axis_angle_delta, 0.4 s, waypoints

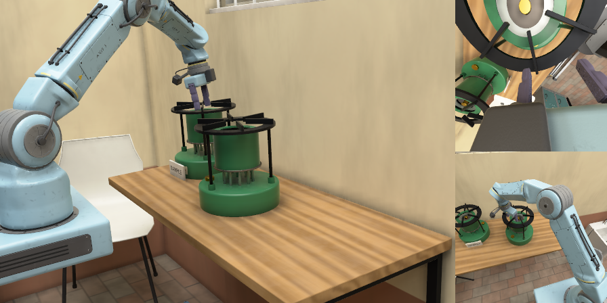R 624 270 316, 11 -14 -99, -77 -63 0, 66. Base. Camera -81 -1072 533, 48 84 -24, 86 -51 -7

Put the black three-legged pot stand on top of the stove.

position: -3.9 4.5 1.1; rotation: 0.77 0.63 0.00 9.3; gripper: 7.2
base: 0.0 0.0 0.0
